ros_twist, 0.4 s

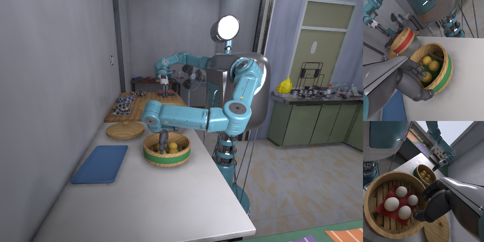R 397 -203 1006, 0 -1 -100, 5 100 -1, 40, tips 15 19 124, 21 74 125, 4 74 125. L 456 305 885, 0 0 -100, 27 96 0, 41, tips 15 -20 124, 21 -74 125, 4 -76 125. Base. Camera 512 987 1274, -18 -92 -36, -98 18 3

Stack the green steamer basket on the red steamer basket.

right_twist: {linear: {x: 0.005, y: 0.184, z: -0.003}, angular: {x: 0.01, y: -0.01, z: -0.11}}
right_gripper: {position: 0.040}
right_thumb: {thumb_x: 0.000, thumb_y: 0.000, thumb_z: 0.000}
right_index: {index_x: 0.000, index_y: 0.000, index_z: 0.000}
right_middle: {middle_x: 0.000, middle_y: 0.000, middle_z: 0.000}
left_twist: {linear: {x: 0.000, y: 0.001, z: 0.000}, angular: {x: 0.00, y: 0.01, z: 0.01}}
left_gripper: {position: 0.039}
left_thumb: {thumb_x: 0.000, thumb_y: -0.003, thumb_z: 0.000}
left_index: {index_x: 0.000, index_y: 0.006, index_z: 0.000}
left_middle: {middle_x: 0.000, middle_y: 0.009, middle_z: 0.000}
cmd_vel: {linear: {x: 0.000, y: 0.000}, angular: {z: 0.000}}
